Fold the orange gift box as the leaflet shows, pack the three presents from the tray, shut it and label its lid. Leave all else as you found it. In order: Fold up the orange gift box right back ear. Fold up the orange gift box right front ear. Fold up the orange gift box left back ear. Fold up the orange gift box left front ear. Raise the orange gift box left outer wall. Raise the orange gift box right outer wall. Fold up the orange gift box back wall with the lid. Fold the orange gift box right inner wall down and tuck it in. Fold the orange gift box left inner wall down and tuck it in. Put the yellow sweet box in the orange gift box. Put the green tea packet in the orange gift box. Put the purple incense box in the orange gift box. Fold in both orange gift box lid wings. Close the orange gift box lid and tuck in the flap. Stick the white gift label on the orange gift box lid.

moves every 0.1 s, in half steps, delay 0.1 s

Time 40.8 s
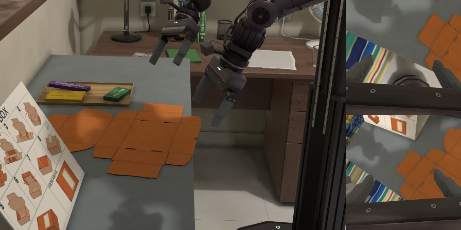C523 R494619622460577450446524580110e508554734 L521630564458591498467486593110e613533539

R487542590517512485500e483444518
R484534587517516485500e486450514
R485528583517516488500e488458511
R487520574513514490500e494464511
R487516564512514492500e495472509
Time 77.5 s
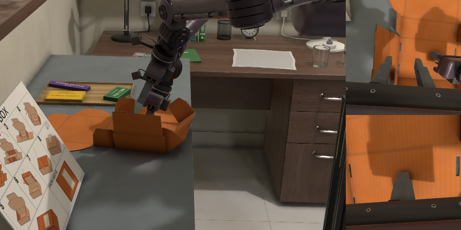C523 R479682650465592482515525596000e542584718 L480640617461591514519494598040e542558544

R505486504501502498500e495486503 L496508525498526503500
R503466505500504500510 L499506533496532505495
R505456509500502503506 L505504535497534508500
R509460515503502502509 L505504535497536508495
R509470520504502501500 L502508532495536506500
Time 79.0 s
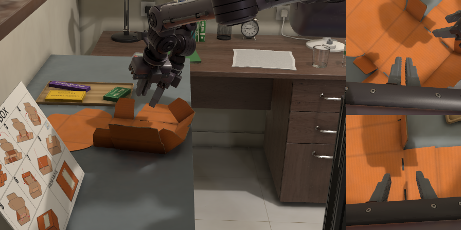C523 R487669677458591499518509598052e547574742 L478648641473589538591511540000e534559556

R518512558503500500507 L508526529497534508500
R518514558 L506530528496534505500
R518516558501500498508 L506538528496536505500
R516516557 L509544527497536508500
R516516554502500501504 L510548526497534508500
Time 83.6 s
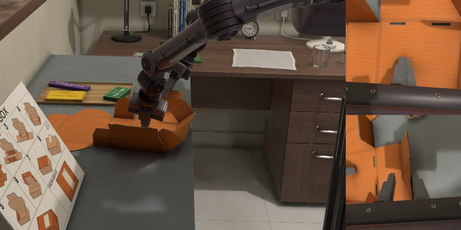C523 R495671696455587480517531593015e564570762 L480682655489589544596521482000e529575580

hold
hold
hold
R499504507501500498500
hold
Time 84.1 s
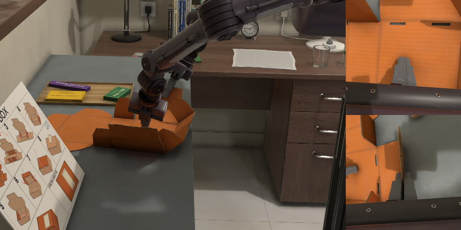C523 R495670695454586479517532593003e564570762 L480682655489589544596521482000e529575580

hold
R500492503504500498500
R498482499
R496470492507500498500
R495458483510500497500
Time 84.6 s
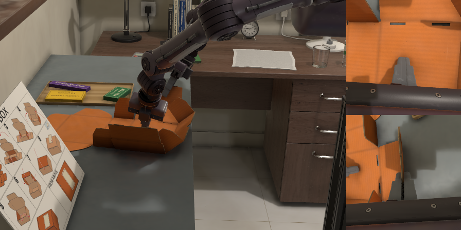C523 R495668694454587480517531594003e563569762 L480682655489589544596521482000e529575580

R494454472512500497500
R493458464514500496500
R491462457515500497500e448484453
R489468453518500497500
R488474447518500497500
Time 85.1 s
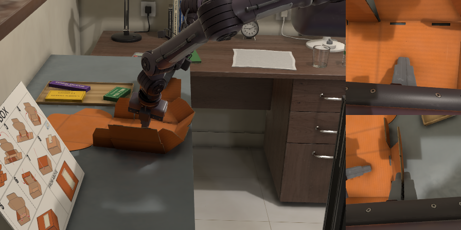C523 R493657684457590492518518597003e551566751 L480682655489589544596521482000e529575580

R488480444518498497500
R488488444518498497500 L504530495497500500500
R488494444514500498510
R490502448507500498507e472502432
R490506451503500500511e481504447
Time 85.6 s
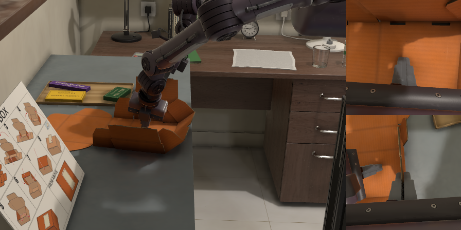C523 R490655670460591507518500598003e540567730 L480682655488589544596522482000e529575580

R491508460e488504460
R495510471497498500519
R497506485
R500504497498500499500
hold
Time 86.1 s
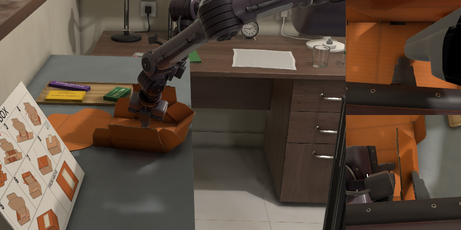C523 R489656662459591508518500598030e538567724 L480682655488589545596522482000e529575580

hold
hold
R499500502
R500488510497500500503
R502472520497500500506
R503458531494500501500
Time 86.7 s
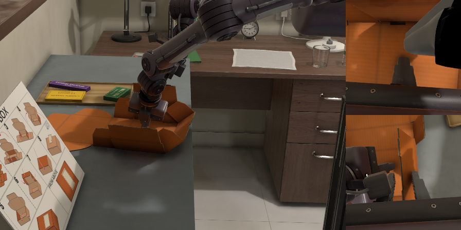C523 R489653664460591506518501598030e538566727 L480682655488589545596522482000e529575580

R504446537493500502510
R504442539493500502500
R503448538494500501500
R485480529496500499500
R463514517e502500504
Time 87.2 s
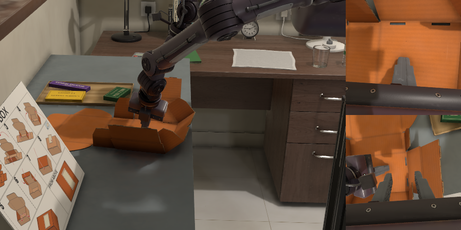C523 R489640674458591501518507598040e543561740 L480682655488589545596522482000e529575580

R443538514497500498500e496506489
R428546517497500498503
R424552521
R425552520498500499500
R425550520497500498500
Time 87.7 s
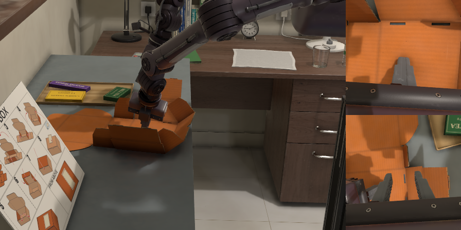C523 R471652679460592499518509598040e541565735 L480682655488589545596522482000e529575580

R428550519497500498504
R441542517
R457532512497498500500e491508467
R475516506e493502479
hold
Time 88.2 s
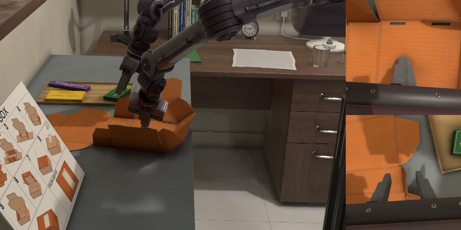C523 R457662683461592497518511598044e539569726 L480682655488589545596522482000e529575580

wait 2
R499502502
hold
R497502500
R496504502
hold
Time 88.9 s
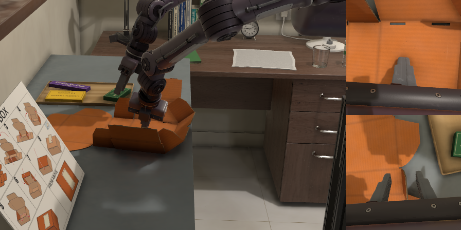C523 R457662682461592497518511598044e539569726 L480682655488589545596522482000e529575580

R497504500
hold
hold
R500512500
R498526499501502498497
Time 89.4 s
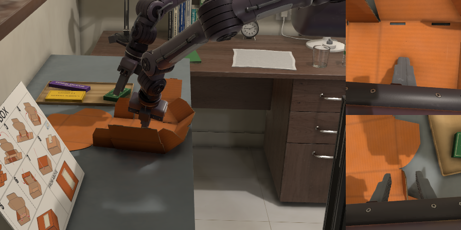C523 R456662682461592497518511598044e539570725 L480682655488589545596522482000e529575580

R498540496503502500500
R499548492
R497552490
R499550492503500500500
R499532492504500498495
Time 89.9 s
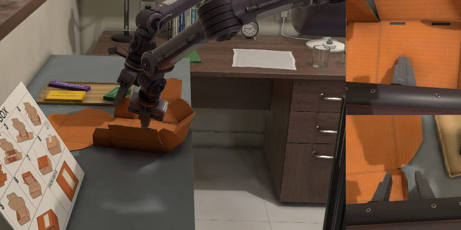C523 R456674681461592499519509598041e539577717 L480682655488589545596522482000e529575580

R498514493504500498500
R498504496504500501495
R498502499503500500500
R498500499501500498495
hold
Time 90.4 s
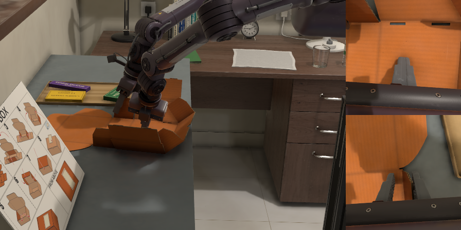C523 R456677679462593502518506598026e539578712 L480682655488589545596522482000e529575580

R499500502500500500495
hold
R500502503500500500495
hold
R500502500500500500495
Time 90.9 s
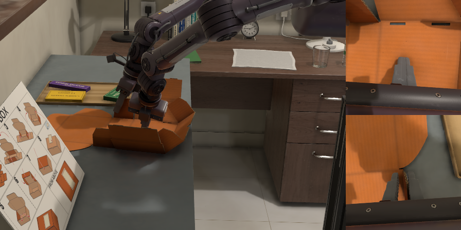C523 R456677679462593502518505598016e539578712 L480682655488589545596522482000e529575580

hold
R500500500500500500497
hold
R499500502500500500497
hold
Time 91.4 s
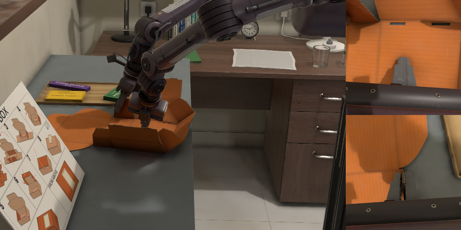C523 R456677679462592502518506598003e539578712 L480682655488589545596522482000e529575580

hold
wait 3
R504496501502500501500
R511490499506500502500
R524482496508500503500
R538476494508500503500e498480532
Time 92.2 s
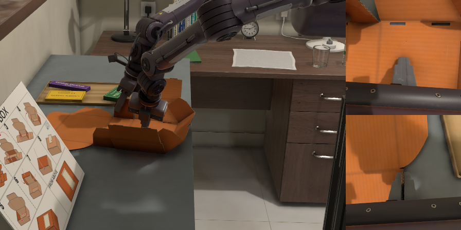C523 R457676679459591505518503598003e539577716 L480682655489589545596521482000e529575579

R547476492505502504505
R553482488503500502500
R554490487503498502500
R557500486503498502500
R557510486502498501500
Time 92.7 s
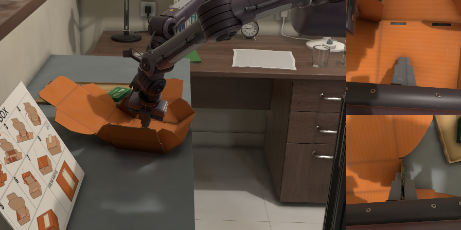C523 R467671677451587509519500598003e540574726 L480682655489589545596521482000e529575580

R554520487502498501500e505506509
R550528489502498501500
R544534489502498501500
R535534492500498500500
R525530494
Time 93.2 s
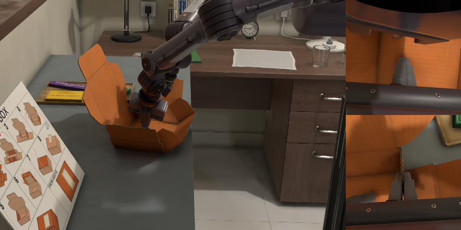C523 R477674675444582511520500598003e542576728 L480682655489589545596522482000e529575580

R515524497
R510520497498498496500
hold
R504514498
hold
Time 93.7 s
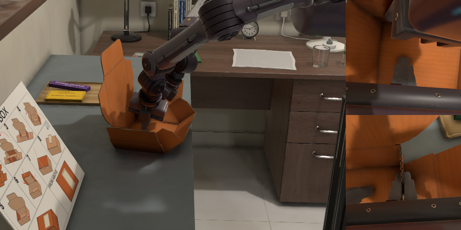C523 R479675675444582511519500598003e542577728 L480682655488589545596522482000e529575580

hold
R507516498500498500500
R511522496502498504500
R512524497501498506500
R511524496500498503500
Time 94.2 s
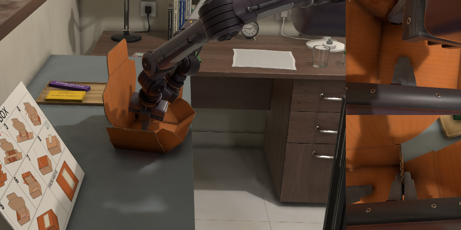C523 R480677674439579512519500598003e543578728 L480682655488589545596522482000e529575580

R508520496500498500500
hold
hold
hold
L502508494
L505482494
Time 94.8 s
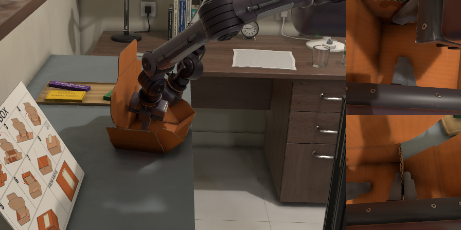C523 R481678674438578512519500598003e543579728 L480682655488589545596522482000e529575580

L505448494497500500500
L506420492499502502513
L512424476499502502500
L514436460498500503533e507454449
L517446440495500506500e513454442
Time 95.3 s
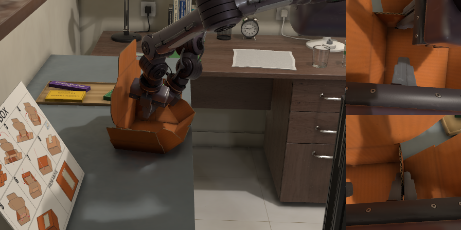C523 R481678674439578512518500598003e543578728 L482667651488590543596522481001e529563568

L520452424494500508540e525458430
R504510498500500500505 L525456415494498508528e533466427
L530462411491496508524e536468432
L538478410483494509500e536474442
L544492412480494509507e536478452
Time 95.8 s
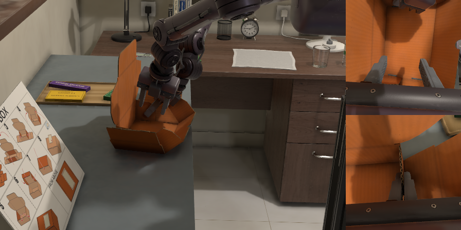C523 R481678674439578512519500598003e543578728 L488655629480591535594528481061e539553548

L543500424479494507500e530486462
L533504439482494506500
L522518463489496504500
L510528485493500502500
L501530498
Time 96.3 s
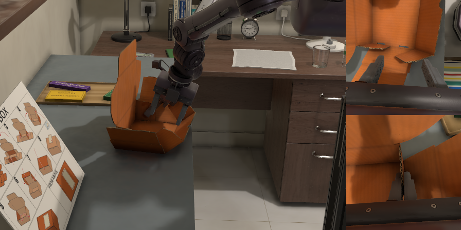C523 R481678674439578512519500598003e543578728 L497657613473594521593531481068e544552541

L496526505
L499516504
hold
L502500501
hold
hold
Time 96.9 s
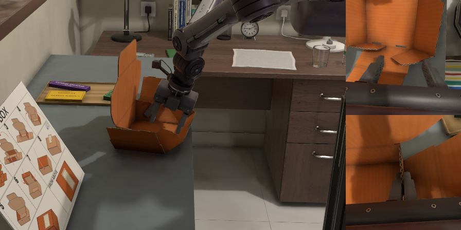C523 R481678674439578512519500598003e543578728 L496661613473594520593531481068e543554543

hold
L502498501
L503498502
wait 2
R504510498498500499490 L499504502500498500500
L493508502498496499500
L482508503498498493500
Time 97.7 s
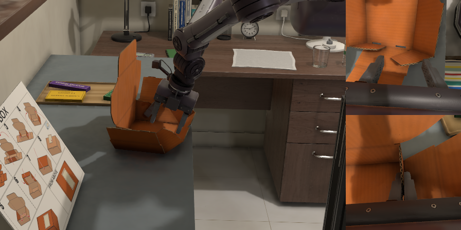C523 R481678674439578512519500598003e543579728 L496662613473594519593531482068e542555543

L471508505497500485500
L467506507496500479500
L467510507496500476500
L467514509494500475500
L470518509494500475500
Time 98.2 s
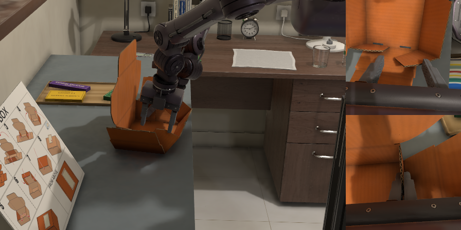C523 R481678674439578512519500598002e543579728 L488663614490598516597513481069e534555556

L470522509495500478500
R505510497500498500500 L471526508495500481500
L478532508496500486500
L487538507498500493500
L500540503500500497500
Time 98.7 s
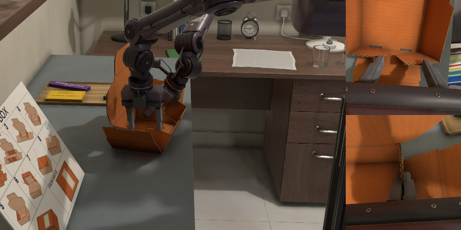C523 R481678675440579512519500598002e543579728 L481665617511599512598492481068e527558574

R502510497500498500523 L508540499498500499500
R502510497
L514538496
L514538496500500503503
hold
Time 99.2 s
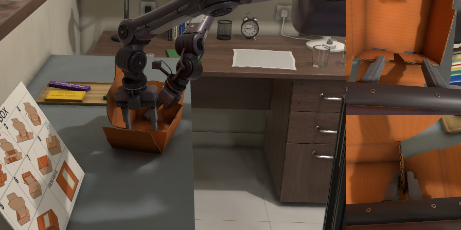C523 R481679674440579512519500598025e543579728 L480666618513599511598490481067e526559576

hold
hold
hold
R501500498
R501480498
R500454497e496480515
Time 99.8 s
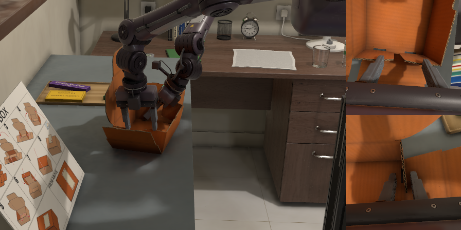C523 R481678674440579511518500598025e543578729 L480666618512599512598490482069e526559575

R500426497e497472523 Le500514503
R500408497e507484533
R499402502
R499406502
R499424507
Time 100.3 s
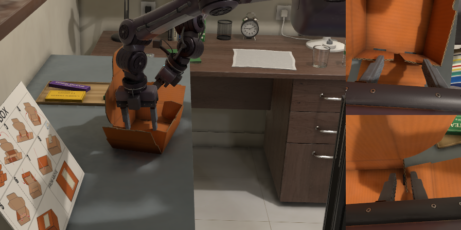C523 R481656674439579511518500598025e544573736 L480666618512599512598490482069e526558576

R504448514500500497504
R508470529497500495500e511478532
R511488547495500493510
R518506568495500491500
R521514586492500488506
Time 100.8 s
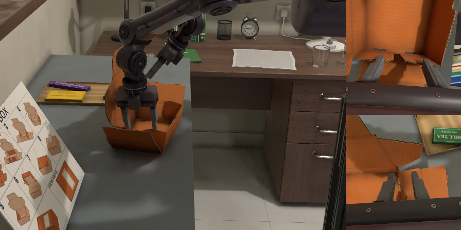C523 R484646683442581509518502598035e549568748 L480666618512599512598490482069e526558576

R523516593490500487500
R525516594492500488504e565482570
R524518586492500488500e559480557 L516538492
R520518575492500491503
R514526557493500492500
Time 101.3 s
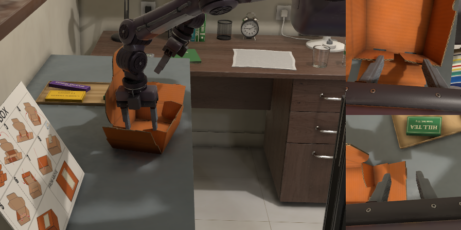C523 R490650708452588501519509598048e567564766 L480666619512599512598490482069e526558576

R508540537495500493500
R499558517495500496500
R495570503496500499500
R494566495497500500500
R495554493497500500500e488522486
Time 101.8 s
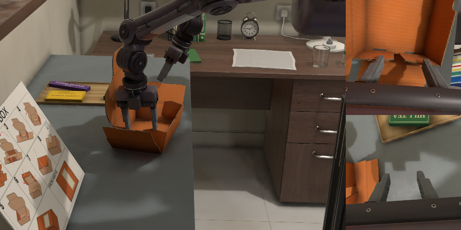C523 R491665716455589497519513597048e569570766 L480666619512599512598490482069e526558576

R498532496e491506493
Re497502498
hold
hold
hold
